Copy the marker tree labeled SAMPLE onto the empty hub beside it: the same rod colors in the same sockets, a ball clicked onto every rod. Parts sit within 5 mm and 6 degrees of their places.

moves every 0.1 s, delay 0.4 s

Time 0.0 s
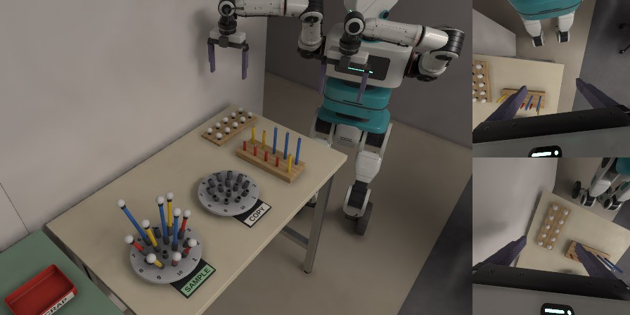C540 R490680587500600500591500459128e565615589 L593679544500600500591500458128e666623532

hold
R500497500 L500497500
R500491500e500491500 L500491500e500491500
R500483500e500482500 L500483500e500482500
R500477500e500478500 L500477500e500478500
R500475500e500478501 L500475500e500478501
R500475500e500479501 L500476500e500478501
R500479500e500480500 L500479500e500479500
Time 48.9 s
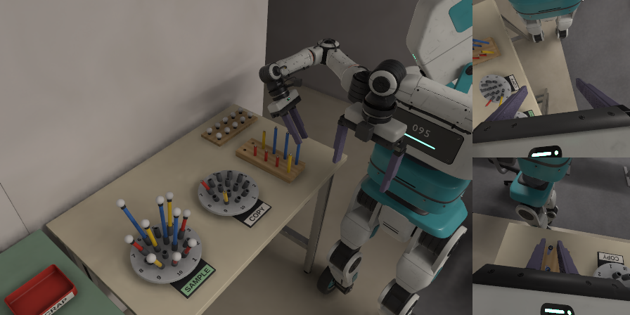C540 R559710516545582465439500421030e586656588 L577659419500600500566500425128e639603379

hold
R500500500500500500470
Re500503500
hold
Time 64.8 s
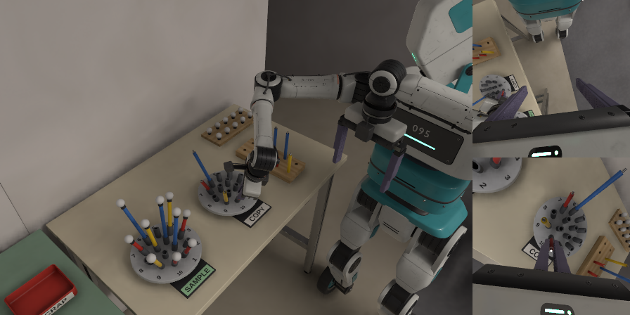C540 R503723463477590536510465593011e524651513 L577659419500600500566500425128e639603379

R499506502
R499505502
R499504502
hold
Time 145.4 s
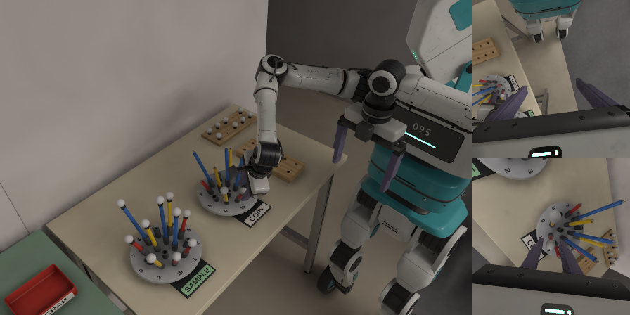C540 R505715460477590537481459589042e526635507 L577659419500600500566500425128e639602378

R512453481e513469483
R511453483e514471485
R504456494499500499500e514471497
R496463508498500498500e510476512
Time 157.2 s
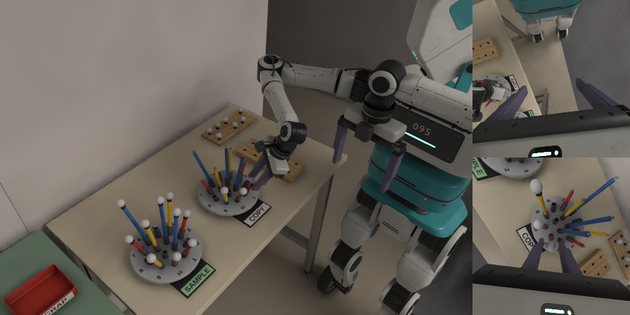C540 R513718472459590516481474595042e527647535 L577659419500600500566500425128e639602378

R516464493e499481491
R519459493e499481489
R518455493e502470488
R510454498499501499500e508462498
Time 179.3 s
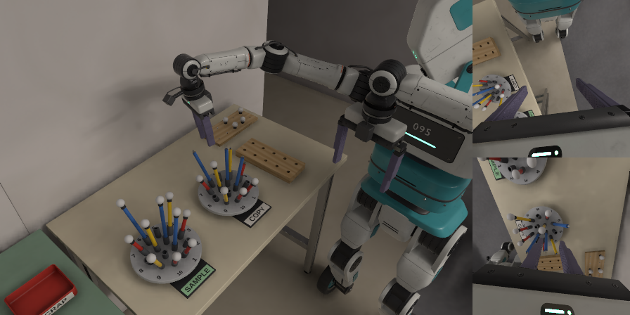C540 R475687494517599502448507585042e529633532 L577659419500600500566500425128e639602378

R499519550502500500500
R502519550
R506519550502500500500
R510519549
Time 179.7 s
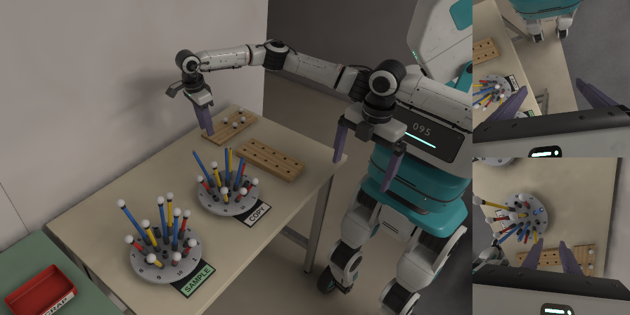C540 R473694514517598503447506585042e531637540 L577659419500600500566500425128e639602378

R515519547502500500500
R519519546
R523518545501500500500
R526518543501500500500
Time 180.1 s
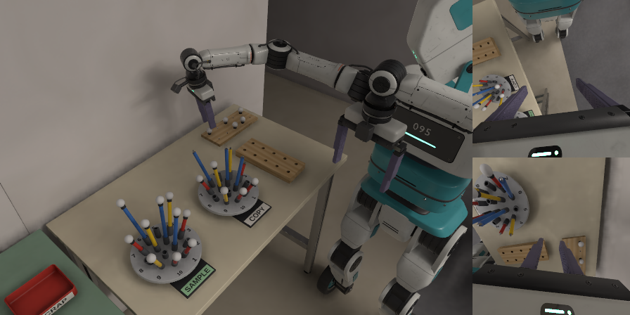C540 R474702536517598506447504585042e535641551 L577659419500600500566500425128e639602378

R528518542
R528518542502500499500e528522522
R528518542e529523519
R528518541
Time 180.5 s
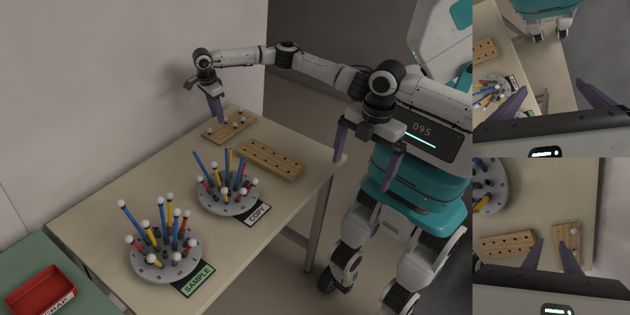C540 R482711556517598507447503585042e544648565 L577659419500600500566500425128e639602378

R528518541501500499500
R526517538502500499500
R518518527
R509518514501500500500
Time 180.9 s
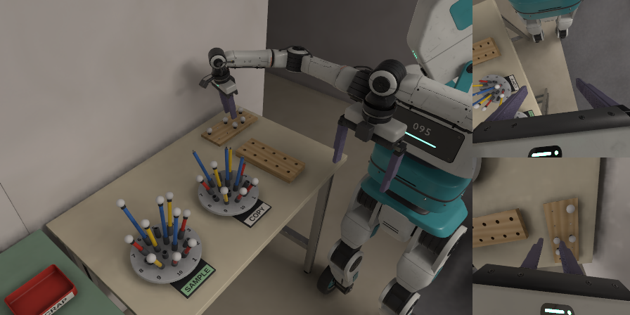C540 R494719575517598509447501585042e557658575 L577659419500600500566500425128e639602378

R503512505
R501504502
hold
hold
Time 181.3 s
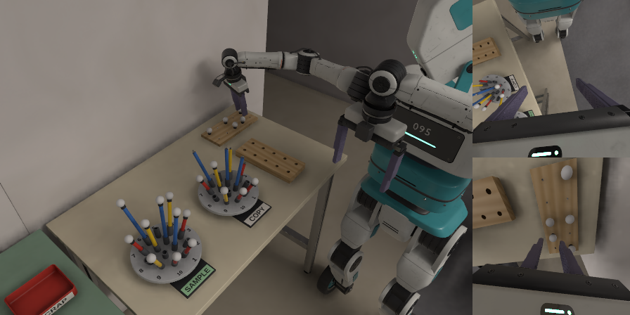C540 R504727590518598510447501585042e568663581 L577659419500600500566500425128e639602378

R499510499
R500519499
R500522500
R500519500
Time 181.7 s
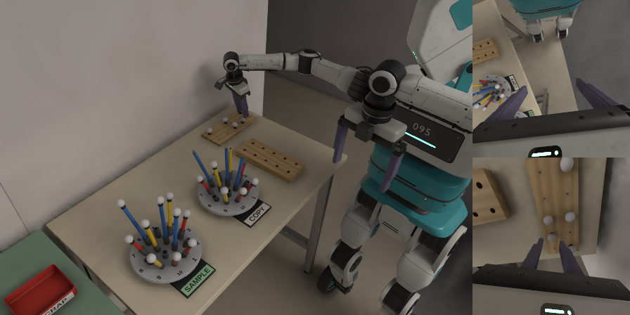C540 R505730592518598511447500585042e569664581 L577659419500600500566500425128e639602378

R499511500
hold
hold
R500500500500500501460
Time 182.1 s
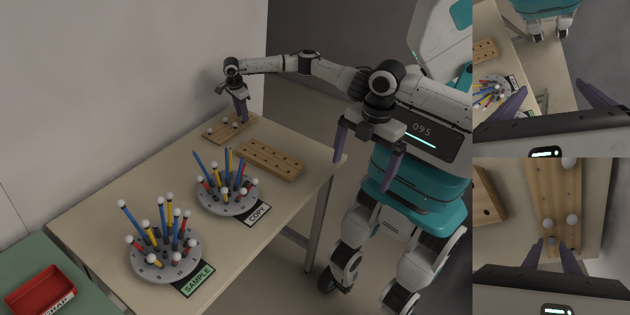C540 R505736592518598511447500585042e568664581 L577659419500600500566500425128e639602378

R501500500500500500460
R501500500500500500460
hold
R500500500500500500467
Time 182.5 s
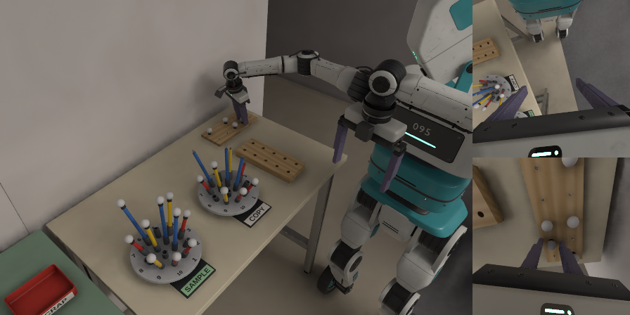C540 R505739592518598511447500585042e568664581 L577659419500600500566500425128e639602378

hold
hold
hold
hold
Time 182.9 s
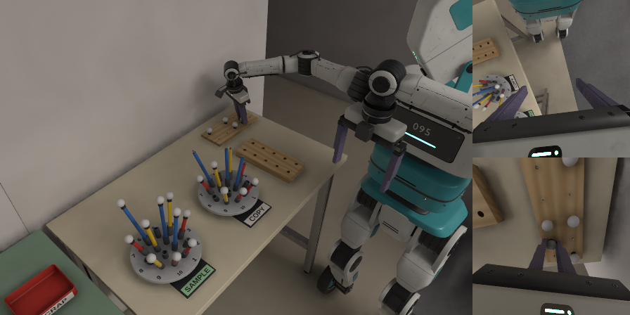C540 R505739592517598511447500585024e568664581 L577659419500600500566500425128e639602378

hold
R499489500
R500478496
R501475482498498502500
R502478467497496504500
R502482457496496504500
R502487451495495504500
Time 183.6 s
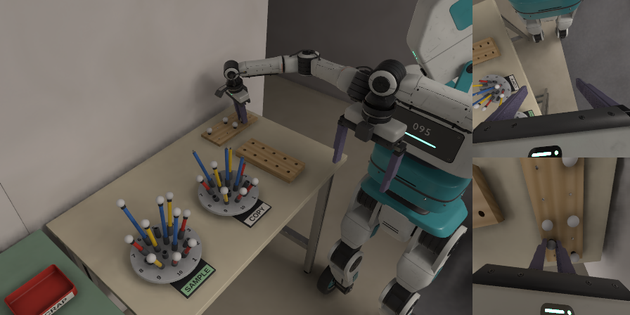C540 R505737592517598511447500585023e568664581 L577659419500600500566500425128e639602378

R503489448494495505500
R503489448494495505500
R502489448494495505500
R502489448494495505500e497504498
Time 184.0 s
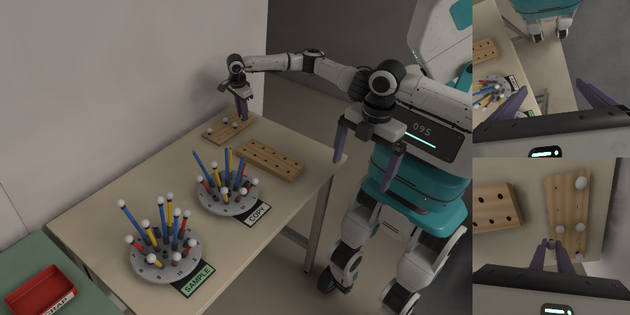C540 R506728579512599508443500582023e572664583 L577659419500600500566500425128e639602378

R502489448494495505500
R502489448494495505500
R502489448494495505500
R502489448494495505500e488499495
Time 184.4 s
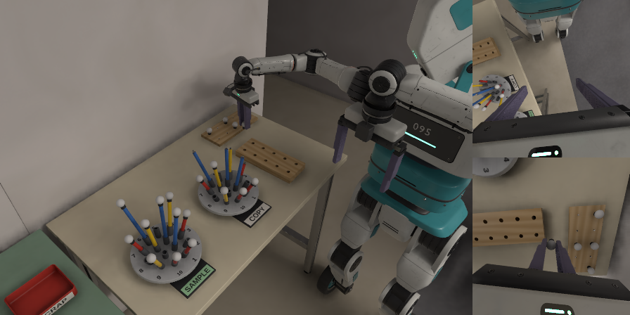C540 R507723557503600502437501577023e574664583 L577659419500600500566500425128e639602378

R503488449495495505500e486499494
R502488449495495506500e484496493
R502489450494495505500
R502491454494495505500
